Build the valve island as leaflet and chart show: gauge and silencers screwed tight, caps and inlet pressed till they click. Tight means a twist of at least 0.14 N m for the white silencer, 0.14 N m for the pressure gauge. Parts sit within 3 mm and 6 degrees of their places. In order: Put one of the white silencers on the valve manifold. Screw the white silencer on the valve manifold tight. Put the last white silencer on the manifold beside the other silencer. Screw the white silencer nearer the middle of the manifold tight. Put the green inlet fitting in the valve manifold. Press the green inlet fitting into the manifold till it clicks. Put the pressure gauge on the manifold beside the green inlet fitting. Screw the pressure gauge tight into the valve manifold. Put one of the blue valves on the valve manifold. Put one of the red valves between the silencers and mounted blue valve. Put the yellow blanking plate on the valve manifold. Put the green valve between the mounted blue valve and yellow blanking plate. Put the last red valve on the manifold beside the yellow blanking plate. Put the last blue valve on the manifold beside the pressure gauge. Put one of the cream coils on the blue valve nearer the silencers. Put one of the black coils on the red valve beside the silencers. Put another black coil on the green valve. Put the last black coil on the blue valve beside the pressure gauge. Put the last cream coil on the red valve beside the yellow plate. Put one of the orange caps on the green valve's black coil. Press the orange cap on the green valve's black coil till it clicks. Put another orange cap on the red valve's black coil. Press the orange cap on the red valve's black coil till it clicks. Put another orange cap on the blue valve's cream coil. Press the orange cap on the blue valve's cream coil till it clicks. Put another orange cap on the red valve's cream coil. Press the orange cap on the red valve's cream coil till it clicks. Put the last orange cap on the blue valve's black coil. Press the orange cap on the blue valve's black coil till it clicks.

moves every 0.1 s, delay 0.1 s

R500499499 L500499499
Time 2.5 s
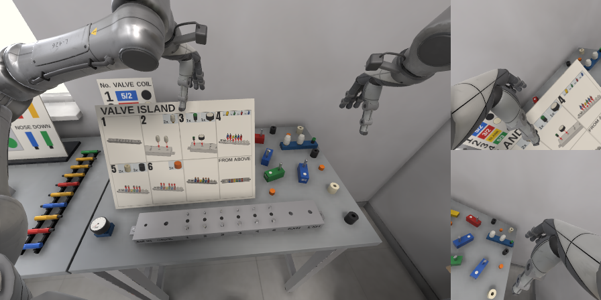C543 R583565352500600500519500598104t509490633i525612635m507613635r489613631e640545275 L478556364500600500481500402104t509510633i525388635m506387635r489387631e389536328 E511543

R500498499 L499498499
R499495499e499497502 L499495499e501497501
R499489499e499491502 L499490499e501492501
R499484499e499486501 L500484498e501486501
R500481498e499483501 L500481498e501483501
R500476499e499479502 L500476499e501479501
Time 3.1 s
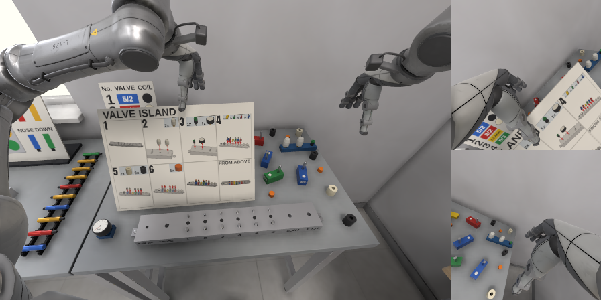C543 R583565352500600500519500598104t509490633i525612635m507613635r489613631e640545275 L478556364500600500481500402104t509510633i525388635m506387635r489387631e389537328 E511543

R500472499e499476502 L499472499e502476501
R499472499e498476503 L499472499e502476501
R499475499e499478502 L499475499e502478501
R499477499e499479502 L500477499e501479501
R500477499e499479501 L500477499e501480501
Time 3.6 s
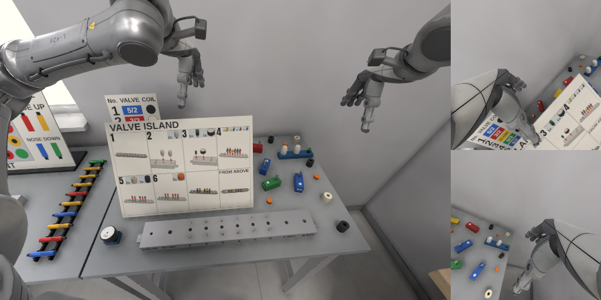C543 R583563352500600500519500598104t509490633i525612635m507613635r489613631e640544275 L477554364500600500481500402104t509510633i525388635m506387635r489387631e389535328 E511543

R500480498e499482501 L500480498e501482501
R499481498e499483502 L499481498e501484501
R499481499e499483502 L499481499e501483501
R499479499e499482502 L499480499e501482501
R500479499e499481501 L500479499e501481501
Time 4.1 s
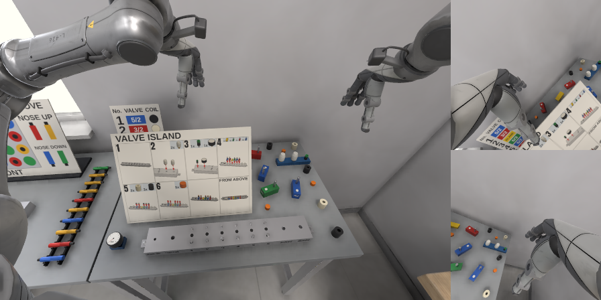C543 R583563352500600500519500598104t509490633i525612635m507613635r489613631e640544275 L477554364500600500481500402104t509510633i525388635m506387635r489387631e389535328 E511543

R500481498e499483501 L500481498e501483501
R500483498e499485502 L500482498e501485501
R499483499e499485502 L499483499e501486501
R499483499e499485502 L499483499e501485501
R499482499e499484502 L499482499e501484501
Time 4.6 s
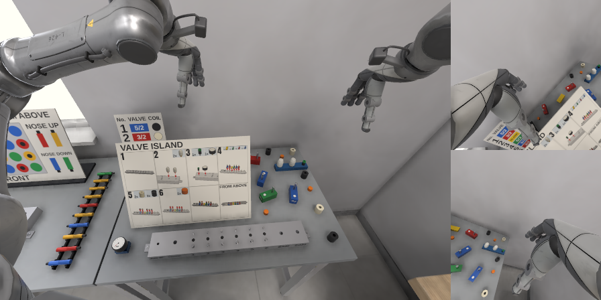C543 R583563352500600500519500598104t509490633i525612635m507613635r489613631e640543275 L478553364500600500481500402104t509510633i525388635m506387635r489387631e389534328 E511543

R499482498e499484501 L500482499e500483502
R500478499e499480502 L500478499e501481501
R500479499e499481502 L500480498e501482501
R500481499e499483502 L499481498e501483501
R499480498e499481502 L499480498e501482501
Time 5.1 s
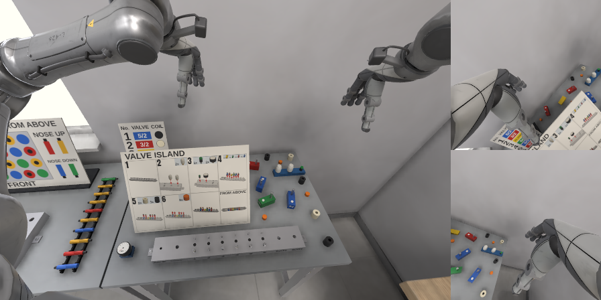C543 R583563352500600500519500598104t509490633i525612635m507613635r489613631e640544275 L478554364500600500481500402104t509510633i525388635m506387635r489387631e389535328 E511543

R499478499e499480502 L499478499e501481501
R499478499e499481502 L499479499e501481501
R500479498e499481502 L500479499e501481501
R500480498e499482501 L500480498e501481501
R500479499e499481502 L500479498e501482501
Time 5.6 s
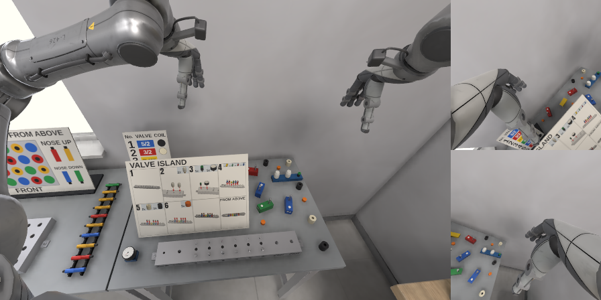C543 R583563352500600500519500598104t509490633i525612635m507613635r489613631e640543275 L477554364500600500481500402104t509510633i525388635m506387635r489387631e389534328 E511543

R499480499e499482502 L499480499e501483501
R499483499e499484502 L499483499e501485501
R499488498e500487501 L499488499e500487501
R499492498e499492502 L500492498
Re499498502
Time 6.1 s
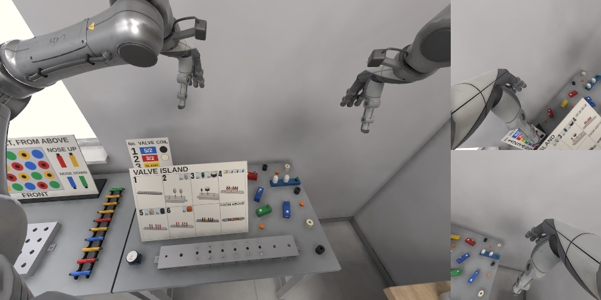C543 R583564352500600500519500598104t509490633i525612635m507613635r489613631e640545274 L477555364500600500481500402104t509510633i525388635m506387635r489387631e389536328 E511543

R500499499
hold
hold
L499499499
hold
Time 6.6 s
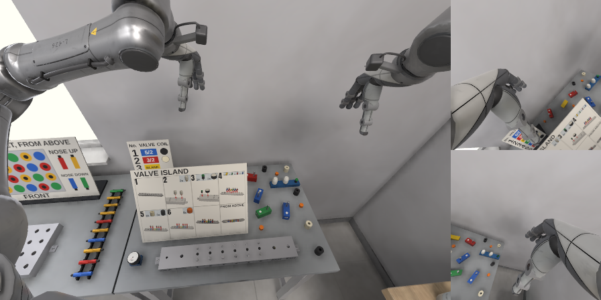C543 R583565352500600500519500598104t509490633i525612635m507613635r489613631e640546274 L478556364500600500481500402104t509510633i525388635m506387635r489387631e389536328 E511543

Rr500493501
Rr499465497
Ri501500500r500435471
Rr500441448
Rr502468445
Rr501493467
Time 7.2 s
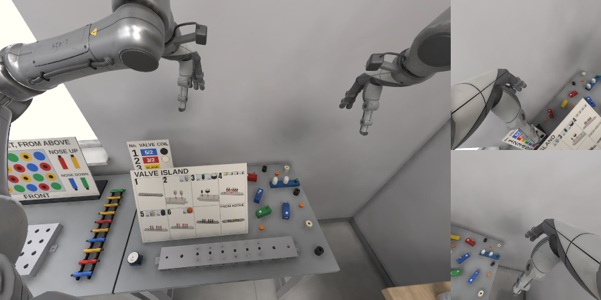C543 R583565352500600500519500598104t509490633i526612635m507613635r489545593e640545274 L477556364500600500481500402104t509510633i525388635m506387635r489387631e389536328 E511543

Rr500501489
Rr501500497
R499500499
R496502498499500502500
R490505496498500506500e499505502
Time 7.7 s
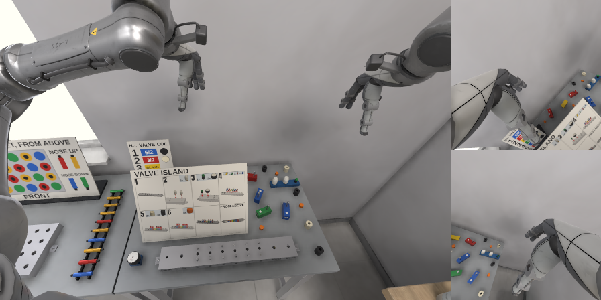C543 R583565352500600500519500598104t509490633i526612635m507613635r490544572e640546274 L477556364500600500481500402104t509510633i525388635m506387635r489387631e389536328 E511543

R483509493496501512500e500506500
R475513490494502517500e500510501
R468515487491503522500e500514501
R462515484488505527500e499517501
R458513481485507532500e500521499
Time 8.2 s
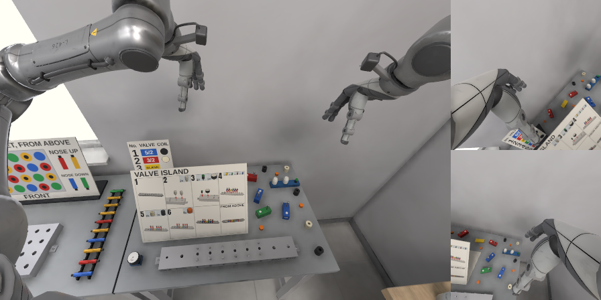C543 R570572348473596490520516597104t509490633i526612635m507613635r490544572e640549274 L477556364500600500481500402104t509510633i525388635m506387635r489387631e389537328 E511543

R454508478481510537500e499525499
R453502478475513541500e500529497
R454493481469516545500e500529495
R457486488463520549500e498533495
R462481499456525552500e496539495
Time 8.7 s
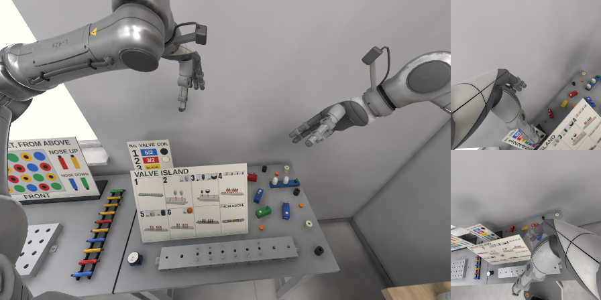C543 R544571338416547473512565575104t509490633i526612635m506613635r490544572e640561273 L478556364500600500481500402104t509510633i525388635m506387635r489387631e389537328 E511543

R472477515447529554500e493541496
R485477534440532555500e491541496
R496479552437534554500e489535500
R506487565436535552500e487528505
R514501571435533549500e487521508
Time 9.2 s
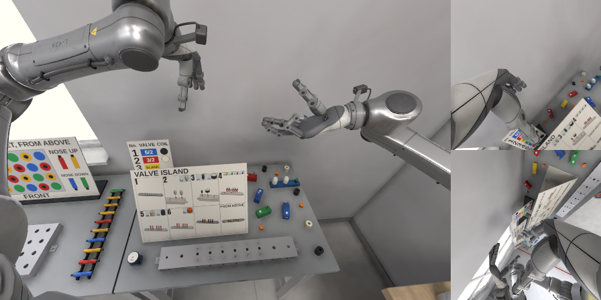C543 R535556356417454531451587499104t509490633i526612635m506613635r490544572e637578271 L477556364500600500481500402104t509510633i525388635m506387635r489387631e389536328 E511543

R521522571433532548500e486519509
R525545566432531548500e486519509
R526566555432532547500
R525581541433532545500
R523583527438532542500e486514509
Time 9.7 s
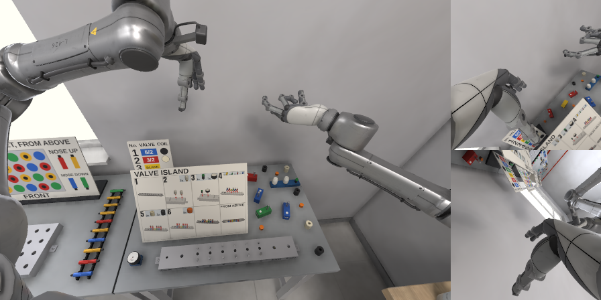C543 R549577392486498599401498486104t509490633i526612635m506613635r490544572e631587275 L478556364500600500481500402104t509510633i525388635m506387635r489387631e389536328 E511543

R522577516445533538500e487510509
R520568506451534533500e488507510
R516563496456533528500e488506510
R512559488460532524500e489505510
R509553482464531521500e490504509
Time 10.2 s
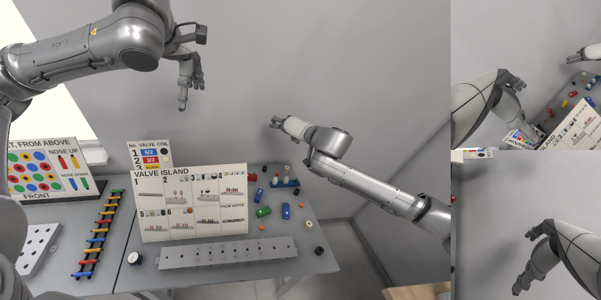C543 R560618396510578562431461561104t509490633i526612635m506613635r490544572e625593279 L477556364500600500481500402104t509510633i525388635m506387635r489387631e389536328 E511543

R507547479468529517500e490504509
R504540477472526513500e491503508
R502533478477522510500e491502508
R502525480481518507500e493501507
R502519483485514504500e494501506 L500499498
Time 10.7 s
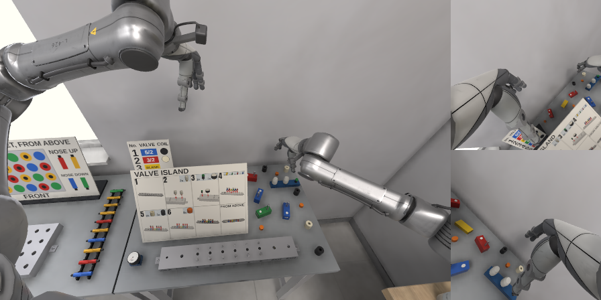C543 R563641384503599514476487596104t509490633i526612635m506613635r490544572e622595281 L478556364500600500481500402104t509510633i525388635m506387635r489387631e389536328 E511543

R500513487489510502500e495501505
R500506491494506501500e496500504
hold
R501499498499501500500
hold
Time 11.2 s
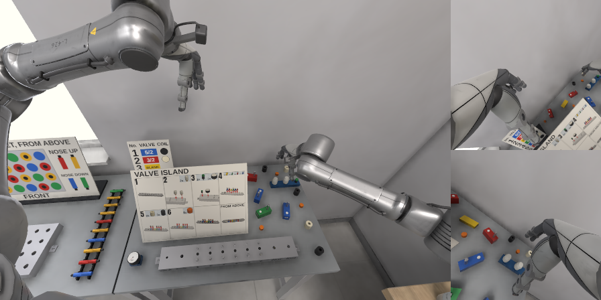C543 R563646379500600500489500599104t509490633i526612635m506613635r490544572e620595282 L478556364500600500481500402104t509510633i525388635m506387635r489387631e389536328 E511543

hold
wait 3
R500498498
hold
hold
hold
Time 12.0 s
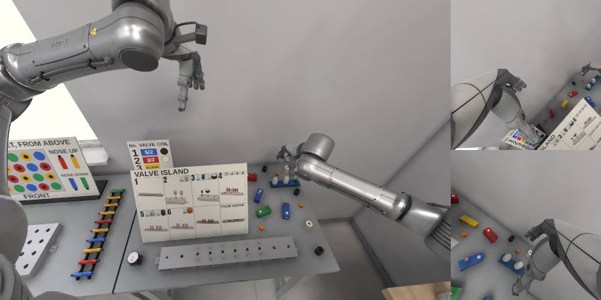C543 R563645379500600500489500599104t509490633i526612635m506613635r490544572e620595283 L478556364500600500481500402104t509510633i525388635m506387635r489387631e389536328 E511543

R499500499t501505501i500496501m500497500
R499501499t501508501i500493501m500493500
R499503500t502511500i500490500m500490500
R499504502t502511500i500490500m500489500
R499507503t502510500i500491499m500489500
R499509504t502509500i500490500m500489500
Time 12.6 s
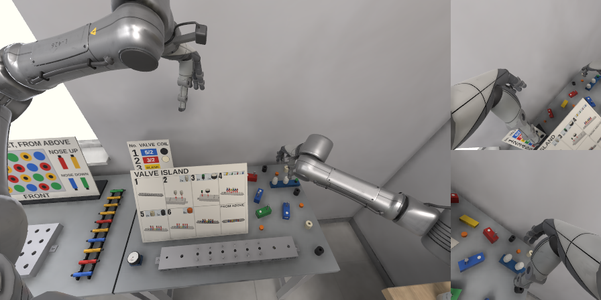C543 R562647379500600499489500599084t511502634i526601636m506603635r490544572e619596283 L478556364500600500481500402104t509510633i525388635m506387635r489387631e389536328 E511543

R498511504t502510500i500490500m500489500
R497513505501500500500t502511500i500489500m500489500
R497515506t502511500i500489500m500489500
R497517507t502510500i500489500m500489500
R497518507t501509500i500495500m500494500
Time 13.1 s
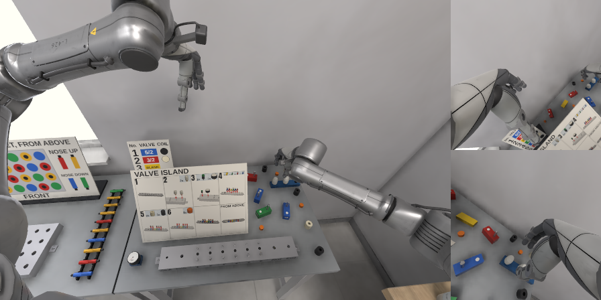C543 R561654383500600500489500599049t513518634i526583636m506584635r490544572e616599284 L478556364500600500481500402104t509510633i525388635m506387635r489387631e389536328 E511543

R498519507t500502500i500495500m500495500
R497517505t500502500i500496500m500496500
R498515504t500502500i500497500m500498500
R498513502t501517496i499491498m500492497r500500497
R500511501t500501500i500499500m500499500r499500500
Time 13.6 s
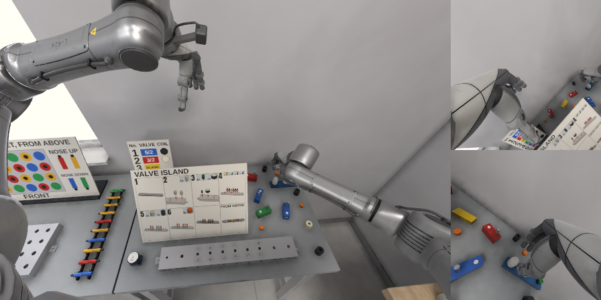C543 R560664386500600500489500599035t514525634i526576636m506576635r490544572e610603286 L478556364500600500481500402104t509510633i525388635m506387635r489387631e389536328 E511543

R500508499i500501500
R500506499r500500501
R500504499
R500502499
hold
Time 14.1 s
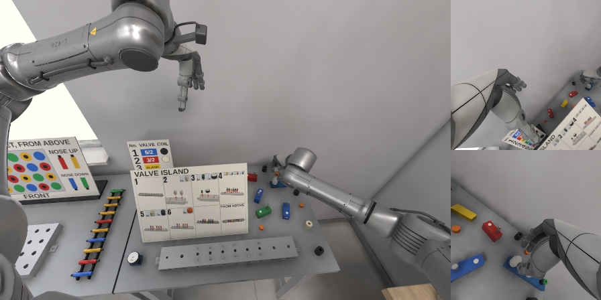C543 R560667387500600500489500599034t514525634i526576635m506575635r489544571e608605286 L478556364500600500481500402104t509510633i525388635m506387635r489387631e389536328 E511543

hold
hold
R501506499
R502512500
R501518499e492505502
R501520499e491506502
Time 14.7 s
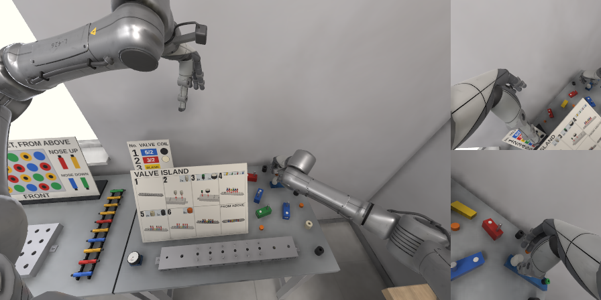C543 R560670387500600500489500599034t514525634i526576635m506575635r489544571e607607285 L478556364500600500481500402104t509510633i525388635m506387635r489387631e389536328 E511543

R500518499e491506501
R500513499
hold
R500501498
hold
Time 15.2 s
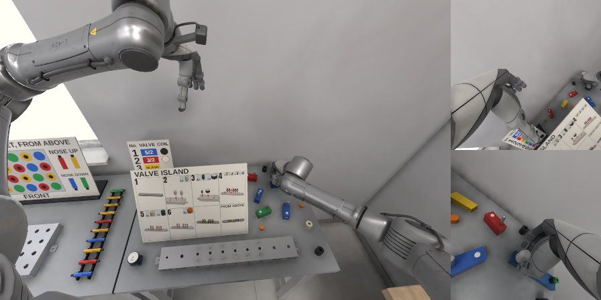C543 R560678387500600500489500599034t514525634i526576635m506575635r489544571e605609285 L478556364500600500481500402104t509510633i525388635m506387635r489387631e389536328 E511543

hold
Rt500502500i500499500m500498500
Rt501505500i500496500m500495500
hold
R500499499t501504500i500495500m500495500
Rt501503500i500495500m500495500
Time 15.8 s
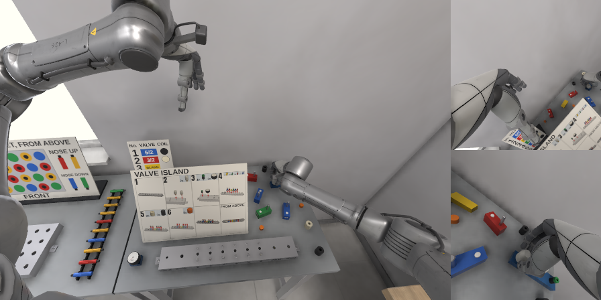C543 R560678387500600500489500599026t515530634i526572635m506571635r489544571e605609285 L478556364500600500481500402104t509510633i525388635m506387635r489387631e389536328 E511543

Rt500503500i500495500m500495500
Rt501503500i500495500m500495500
Rt500499500i500495500m501500500
Ri500497500
Rt501508498i499497499m500496498r500500499
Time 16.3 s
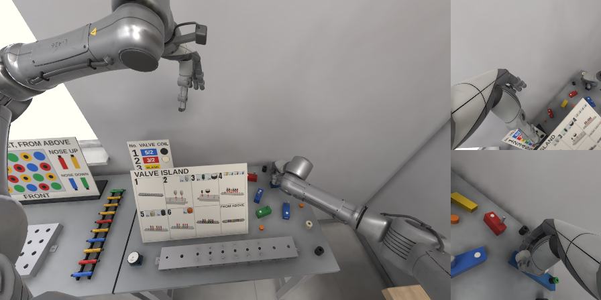C543 R560678387500600500489500599020t515530634i526566636m507567636r489544571e605609285 L478556364500600500481500402104t509510633i525388635m506387635r489387631e389536328 E511543

R501495499t502518496i499495498m499492497r500500497
R501490498500499500500t501514497i499497499m499493498
R500480497500495500500t501514496i499494498m500493497r500500497
R500474492500489500500t501514496m500492497r500500497
R500469482500483500500t501515495i499492497m500491496r500500497
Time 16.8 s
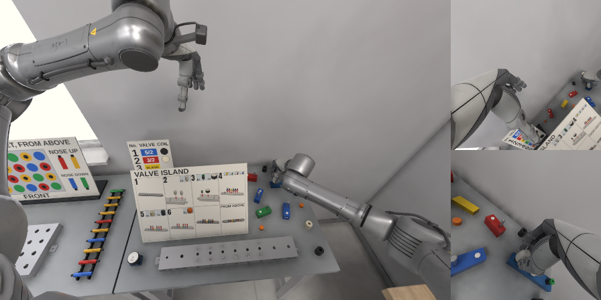C543 R560675387500600500486500599018t516533634i526567636m506567636r489544568e607607285 L478556364500600500481500402104t509510633i525388635m506387635r489387631e389536328 E511543

R501471469500478500500t501517495i499491497r500500497
R500474457500473500500t501519494m499490496r500501497
R500479450499469500500t501520494i498490497m499489496r500501497e539462487
R500485446499467500500t501520494r500501497e536457489
R500489444498465501500t501520494e531456491
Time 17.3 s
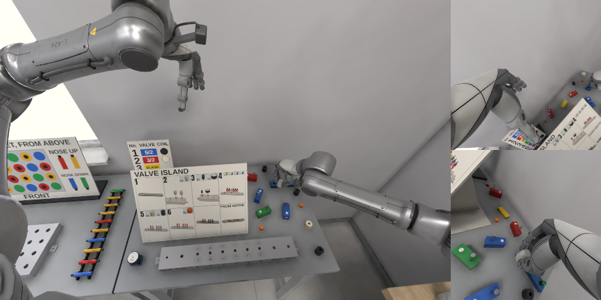C543 R560660369501600502443499582016t516533634i526566635m506566635r489545563e624594279 L477556364500600500481500402104t509510633i525388635m506387635r489387631e389536328 E511543

R499492443498464501500t501520493m500490495r500501498e524457494
R499493444498463501500t501520493
R499495444498464500500t501520493r499501499
R499498443498464500500t501519493
R498501443498465500500t501519494
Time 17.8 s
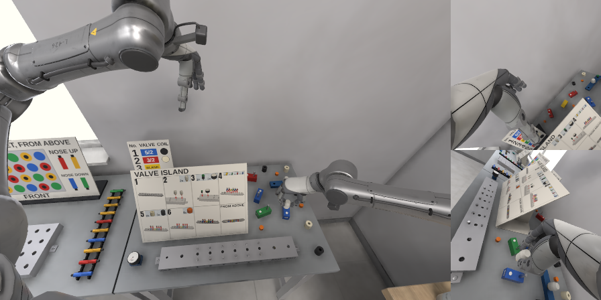C543 R559658340501600502406500533016t516533634i526566635m506566635r489546560e637574274 L478556364500600500481500402104t509510633i525388635m506387635r489387631e389536328 E511543

R498505444498466501500t501519494r500501500
R498511450498469501500t501519494
R499517457499471500500t501519494
R499523470499475499500t501520494
R500525482499480499500t500520494
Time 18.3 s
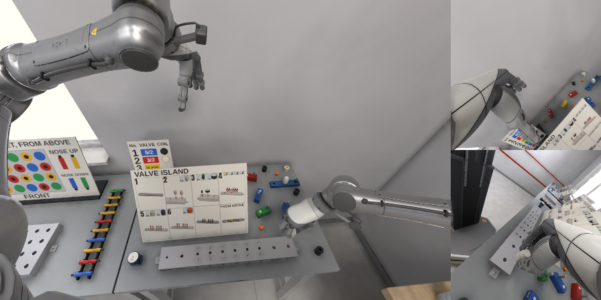C543 R558663316500600502402500479016t516533634i526566635m506566635r489547560e639571272 L478556364500600500481500402104t509510633i525388635m506387635r489387631e389536328 E511543

R499520492498487500500t500520494
R500513497499494500500t500520494
R499506498t500520494
Rt499513496i499493497m500493497
Rt499513496
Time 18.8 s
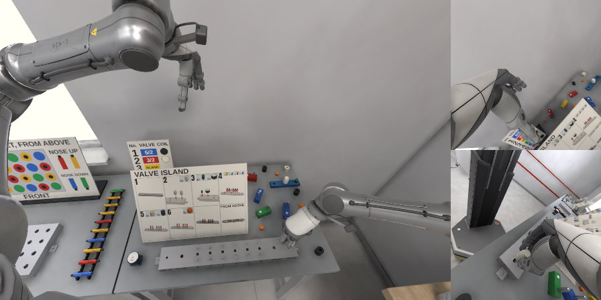C543 R558671313500600500407500464016t516533634i526566635m506566635r489547560e636577274 L478556364500600500481500402104t509510633i525388635m506387635r489387631e389536328 E511543

R500499499t499513496
Rt499514496i498494498
R500501498t499514496
R499503497t499514496
R499504497t499514496e497501504
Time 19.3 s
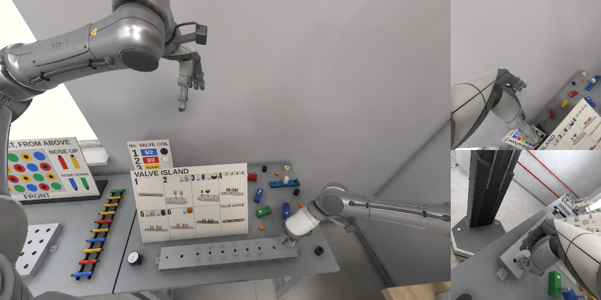C543 R558671313500600500407500464017t516532634i525566635m506566635r489547560e636577274 L478556364500600500481500402104t509510633i525388635m506387635r489387631e389536328 E511543

R500505498t499514496
R500505499t499514496
R500505499t499514496
R500504500t499514496
R500503500t499514496
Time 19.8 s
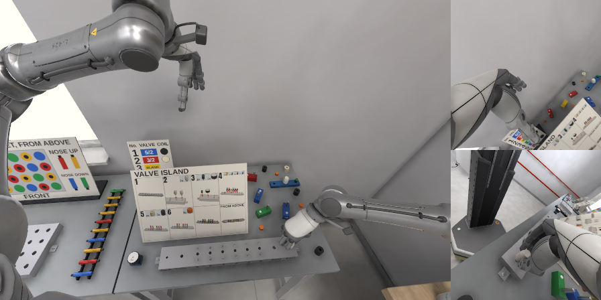C543 R558674313500600500407500464017t516532634i525566635m506566635r489547560e635578275 L478556364500600500481500402104t509510633i525388635m506387635r489387631e389536328 E511543

R500503500t498514496
Rt498514496
R500500499t498515495i499493498
Rt499517495i499492498m500492497
Rt498514496i499494498m500493498
Rt498516495i499493497m500492497
Rt499519494i498491497m500491496
R500500499500504500500t499520494m500490496
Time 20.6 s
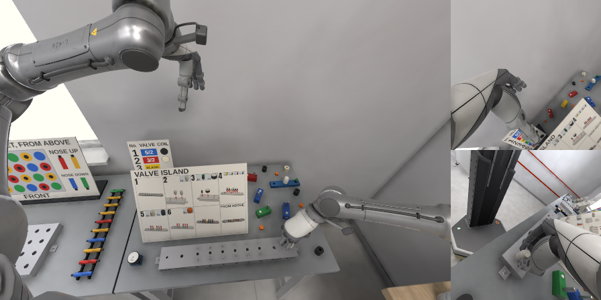C543 R558675313500600500407500464017t516533634i526566635m506566635r489547560e635579275 L478556364500600500481500402104t509510633i525388635m506387635r489387631e389536328 E511543

R500500499500510500500t499520493
R500501499500521500500t498520493
R500501499500532499500t498520494
R501501499501542500500t498520494i499490497
R500501498501548500500t498519494
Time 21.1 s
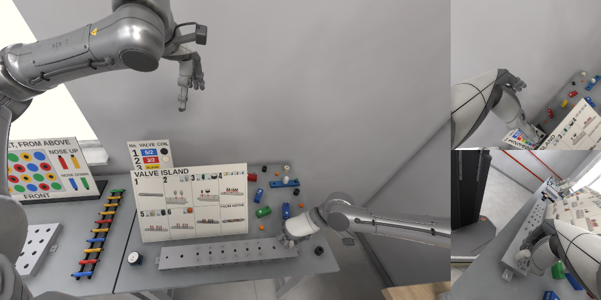C543 R558675313501600500400501498017t516533634i525566635m507566635r489547560e638579269 L478556364500600500481500402104t509510633i525388635m506387635r489387631e389536328 E511543

R499501498501551501500t498519494e505553431
R499501498501552501500t498520494
R499501498502553500500t498520493i498492497
R499501498502554500500t498520493
R500501498501555500500t498521493
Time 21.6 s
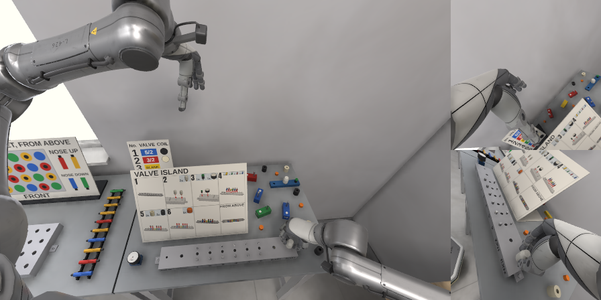C543 R558675313500600499436501576017t516533634i526565635m507566635r489547560e637603238 L477556364500600500481500402104t509510633i525388635m506387635r489387631e388536328 E511543

R500501499501555499500t498520493
R500501499501554499500t498520494i498491497
R500501499501553499500t498520494
R500500498500549499500t498520494
R500500498500541499500t498520493e438530501
